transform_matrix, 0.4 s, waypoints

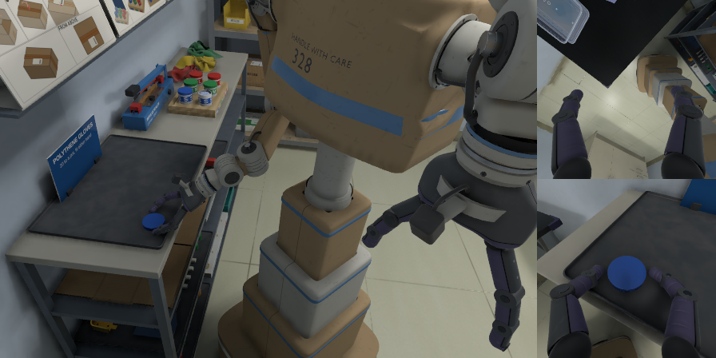R 393 -241 16, 80 -28 -53, -33 -94 0, 67, tips 0 -42 146, 0 42 146. L 348 399 418, 0 0 -100, 0 -100 0, 126, tips 0 75 146, 0 -74 147. Base. Camera 638 462 722, -53 -58 -62, -77 63 6
right matrix: 0.502 -0.331 0.799 0.393 -0.177 -0.944 -0.280 -0.241 0.847 -0.002 -0.532 0.016; gripper: 0.067; thumb: 0.000 -0.042 0.146; index: 0.000 0.042 0.146
left matrix: 1.000 0.000 -0.002 0.348 0.000 -1.000 -0.002 0.399 -0.002 0.002 -1.000 0.418; gripper: 0.126; thumb: 0.000 0.075 0.146; index: 0.000 -0.074 0.147
base: 0.000 0.000 0.000

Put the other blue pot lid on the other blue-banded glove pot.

right matrix: 0.506 -0.331 0.797 0.391 -0.180 -0.944 -0.278 -0.241 0.844 -0.003 -0.537 0.013; gripper: 0.045; thumb: 0.000 -0.034 0.146; index: 0.000 0.038 0.147
left matrix: 1.000 -0.001 -0.002 0.349 -0.001 -1.000 -0.002 0.399 -0.002 0.002 -1.000 0.418
base: 0.000 0.000 0.001
